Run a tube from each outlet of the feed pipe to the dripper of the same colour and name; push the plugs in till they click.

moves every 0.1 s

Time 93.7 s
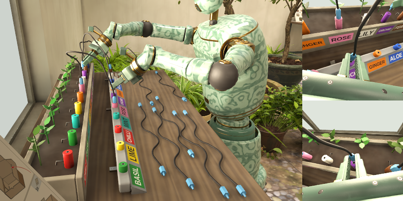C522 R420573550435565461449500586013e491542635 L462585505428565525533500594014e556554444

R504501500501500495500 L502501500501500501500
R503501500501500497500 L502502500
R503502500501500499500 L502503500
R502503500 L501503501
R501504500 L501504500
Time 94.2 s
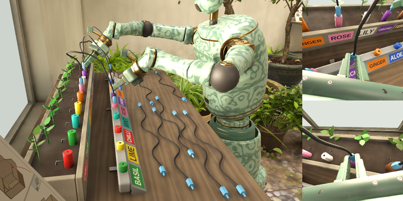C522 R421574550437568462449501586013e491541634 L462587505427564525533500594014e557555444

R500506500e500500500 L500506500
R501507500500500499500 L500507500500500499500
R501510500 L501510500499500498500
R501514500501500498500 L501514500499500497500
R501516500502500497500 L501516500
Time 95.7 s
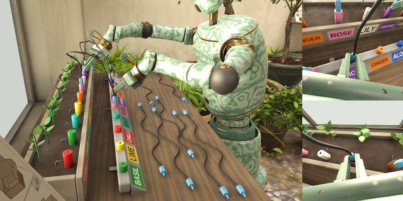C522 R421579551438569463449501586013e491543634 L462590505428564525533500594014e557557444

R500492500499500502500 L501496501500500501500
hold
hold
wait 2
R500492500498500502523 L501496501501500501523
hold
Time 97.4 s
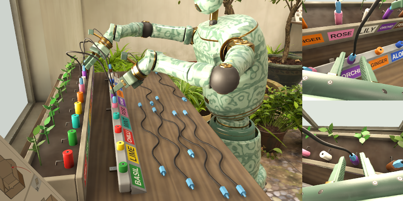C522 R423576551437568462449501586036e491542635 L463589505427564525533500594037e557556443

R536480509502499499500e505481520 L514482498498501499500
R546481510504497498500e507476521 L517482498497502497500
R551487512506496497500 L519485498495503496500
R554492513507496496500 L521489499494504495500
R553495512510494495500 L522491499492506493500
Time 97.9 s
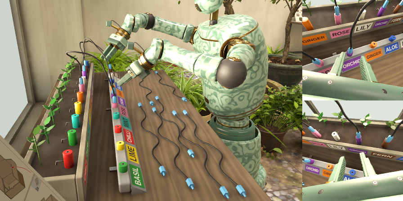C522 R446568557441572464445496583036e495531647 L472580504432569524537504593037e561550441

R550495510513492493500 L521490500489507491500
R540494508514491492500 L517490501488508490500
R529493505515490492500 L512490502487508489500
R519492502516490492500 L509490502486508489500
R513491501516490492500 L507490503486508489500
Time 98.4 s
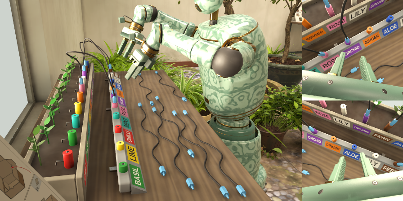C522 R465564560456587476431484571036e498521645 L480575504449585516552516584037e557542444

R509491503515490493500 L506492503487508489500
R507493506515490493500 L506493502487508489500e484479514
R507497509515490492500 L507495502487508490500e485480515
R508501513514491493500 L508497502486509490500e485481516
R508504518514491493500 L509500503486509489500
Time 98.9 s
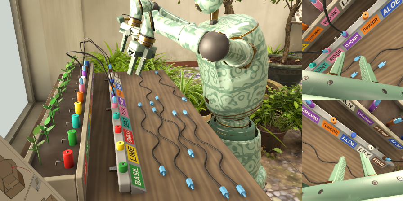C522 R469562564471596495417477551036e500515637 L483572505469595500568522569037e548532452

R508506521515490493500 L509502503487508489500
R508508524515490493500 L510504502487508489500
R509510526515491493500 L511505501487508490500
R509512529515491493500 L511507502487508490500
R510513531515491493500 L511508502486508489500
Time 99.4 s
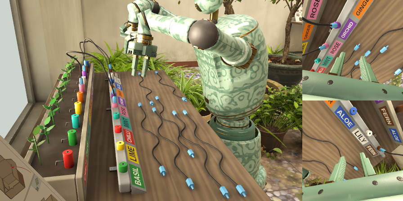C522 R473567578482597518407478528036e500514638 L488575507487597480583522552037e540525461

R510515533515490493500 L512509502486508489500
R510516535515490493500 L513509502487508490500
R511517536515491493500 L513510502487508490500
R511518536515491493500 L513512502487508489500
R510520536515491492500 L513513501487509489500
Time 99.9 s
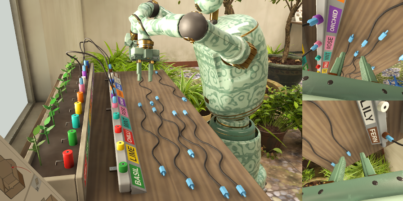C522 R478577597489590542401485505036e501516643 L495580508502591458593514534037e534520471

R510521536515491492500 L513514501487509489500
R511523535515491493500 L513517501487508490500
R510525533514491494500 L512519501488507491500
R508525525510493495500 L509521501491506493500
R505523516506496497500e494517504 L506520501494504495500
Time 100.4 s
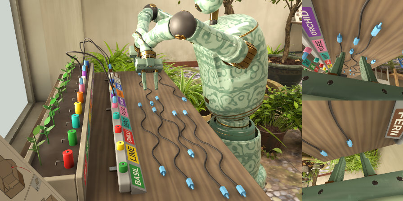C522 R483590614491578561401499487036e499521647 L501590508509578438598502518037e527521482

R503513507503498499500e495513501 L503512500
hold
R501499500 L501499500
L501499501500500500500
hold
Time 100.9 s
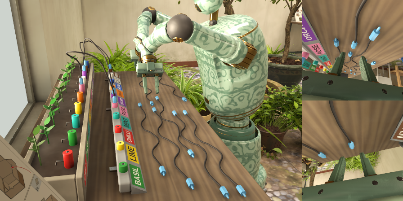C522 R483593616491577563401500485036e497524648 L502593508510576436599501516037e525523483

R500501500500501500487 L500501500500500500487
R500507500 L500507498
R499514502 L500514497
R499518503 L500518497500500499500
R500518504 L501518497e496517495
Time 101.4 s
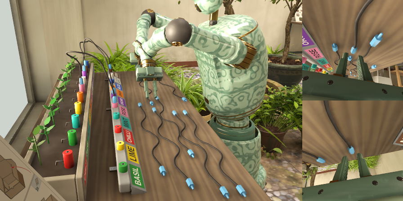C522 R483599617491577564401500486023e496528648 L501599507511576436599500516024e524527483

R500514503500500500500 L502514498e497516495
R500510502 L501510498e498510498
R501506501 L501505499
hold
hold
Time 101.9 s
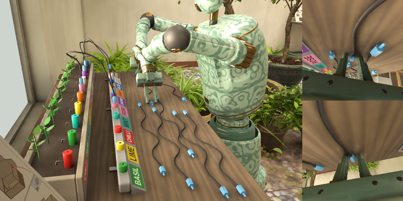C522 R483604618491577564401500486023e495532648 L502604506511576436599499516024e523532481

hold
R500499500500500500477 L500499500500500500477
hold
hold
hold
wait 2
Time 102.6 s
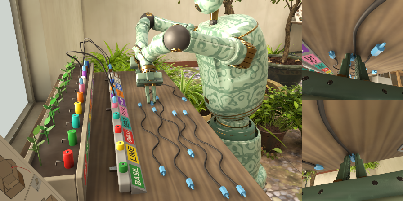C522 R483604618491577564401500486013e495532648 L502604506511576436599499516014e523531481

R501487499496503502500 L500488501503496505500
R500475498492505504500 L499475502505492510500
R499470497489507506500 L498469503506489512500
R498473496489507506500 L496471505506488512500
R496476493488507506500 L494473506506488513500
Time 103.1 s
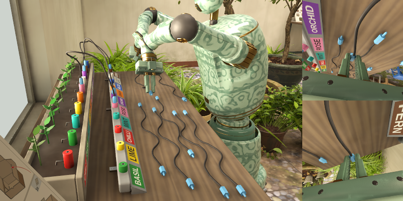C522 R482591616490585551400490497013e499525655 L500591508506583445593516533014e528522478

R496478492488508506500e508495515 L493475507506487513500
R496481491488508506500 L492478509507487513500
R496484490488508506500 L491481510507488513500e507492496
R495487489488507506500 L491483511506488514500
R495489488487507506500 L490485511506488514500
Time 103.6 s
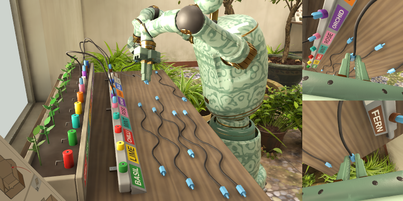C522 R479583610487594532403481515013e503523662 L495580513495589455576532556014e533515477

R495491488487508506500 L489487513507488513500
R494493487488508506500 L489488513507488513500
R493495486488507506500 L489489513507488514500
R494496486488507506500 L489490514507488514500
R494497486487508507500 L488492515507488514500
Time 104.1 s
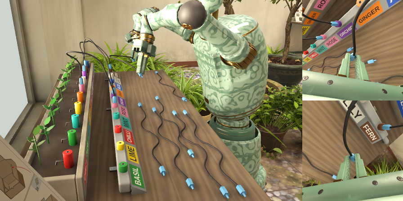C522 R475580603479597512409476534013e504525666 L488575520482591464551540576014e534512478

R494497486487508507500 L488493515507488513500
R494498485488507506500 L488493515507488513500
R494499485488507506500 L488493514506488513500
R493499486487507506500 L489494514506488514500
R493499487487507506500 L489494514507488514500
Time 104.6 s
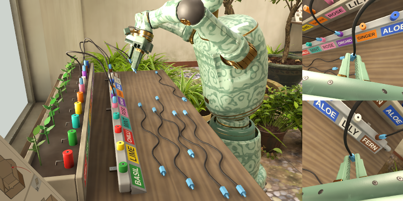C522 R472579595468595493418476552013e504529669 L481572528467589468521540589014e534509483

R494498487488507506500 L489494513507489514500
R494498487488508506500 L489494512507488513500
R494499488487508506500 L490494511507488513500
R494499489487507507500 L490495511506488513500
R494499490488507507500 L491495510506488514500e498497509
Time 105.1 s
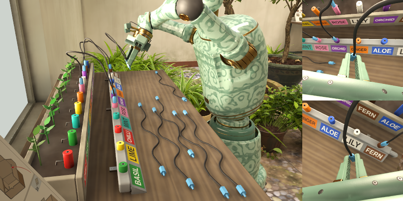C522 R468579589456587477429481568013e504534672 L475569534453582468491531595014e533506488

R494499492488508506500 L491495508507488514500e499497508
R494499494488508506500 L492497504507488514500
R493499497488507506500 L491498501506488513500
R490499497487507506500 L485498498506488513500
R487501497488507506500 L477499494507489513500
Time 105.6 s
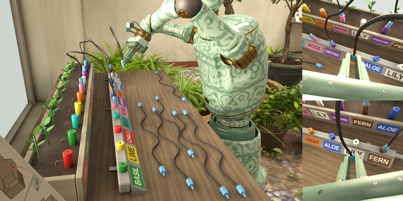C522 R464579586444576467440491579013e505540676 L469568535441573465466516593014e533504493

R483503495489507506500 L463499490506490512500
R479504494491506505500 L451499487505491510500
R478505494494504503500 L446500487504494507500
R479506493495503503500 L446502487502496506500
R482507492 L449505488501497505500
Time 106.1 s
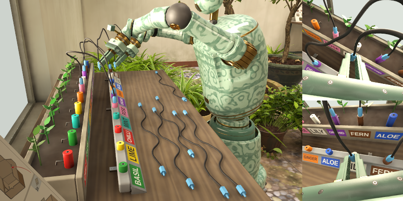C522 R452582582435566462448499586013e503547674 L442569528435566461450501586014e525514496

R484507493498501501500 L452508489
R488506495498501501500 L463508491500500502500
R493505496 L475507494
R497502498 L488503497
hold
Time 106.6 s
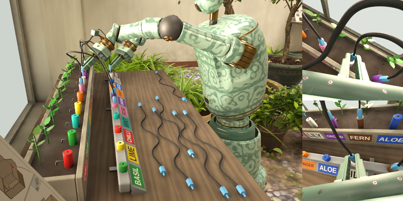C522 R447585580434564461449500586013e501550671 L427573524434564461449500586014e519525500

hold
L501499500
hold
R501499500
R501500500 L500501500
R501502500499500500500 L499504500501500500500
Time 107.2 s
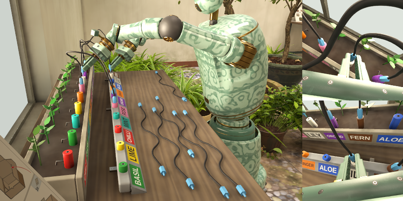C522 R447585580434564461449500586013e501550671 L427573524434564461449500586014e519525500

R501505500 L499506500
R500505500 L500506500501500499500
R501505501 L501505500
R501506501500500499500 L501506500
R501508500 L500508501
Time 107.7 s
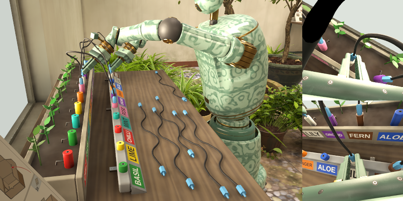C522 R447588580434564460449501586013e501552672 L427576524434565462449499586014e518527500

R501511500501500498500 L500512501501500498500
R501514500 L500515501
R501517500502499496500 L500518501501500496500
R501519500 L500521501502500495500
R500521500503500494500 L500523501
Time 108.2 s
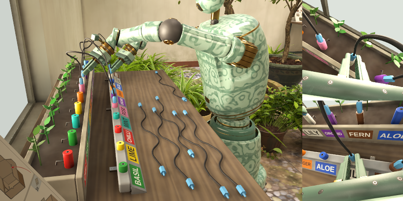C522 R448590580434563460449500586013e501554672 L427578524434565461449499586014e517529501

R500520500 L500523501
R500518500502500494500 L500519501502501494500
R500515500 L500516501502500495500
R500509500501500496500 L499510500502500497500
R500504500500500498500 L499504500501500498500
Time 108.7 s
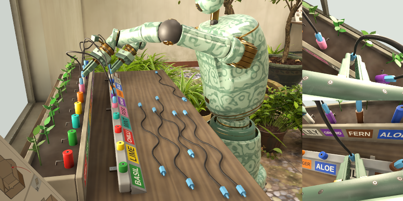C522 R448590580434564461449501586013e501554672 L427578524434565462449499586014e517529500

R500499500500500500500 L499499500500500499500e502495501
R500497500 L499496500500500501500
R500496500499500501500
R500496500499500501500
hold
